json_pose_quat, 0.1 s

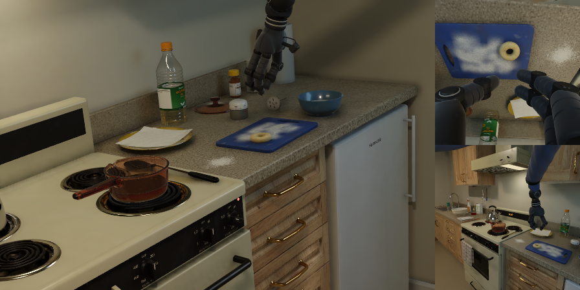R 924 -315 182, 31 0 -95, 0 100 0, 26, tips 0 -25 177, 15 24 178, -15 24 178. Camera -287 1348 656, 61 -73 -30, -78 -62 -8
{"arm": {"position": [0.924, -0.315, 0.182], "rotation": [0.158, -0.002, 0.987, 0.001], "gripper": 0.026, "thumb": [0.000, -0.025, 0.177], "index": [0.015, 0.024, 0.178], "middle": [-0.015, 0.024, 0.178]}}

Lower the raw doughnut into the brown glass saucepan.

{"arm": {"position": [0.924, -0.313, 0.176], "rotation": [0.150, 0.000, 0.989, 0.000], "thumb": [0.000, -0.025, 0.176], "index": [0.015, 0.024, 0.179], "middle": [-0.015, 0.024, 0.179]}}
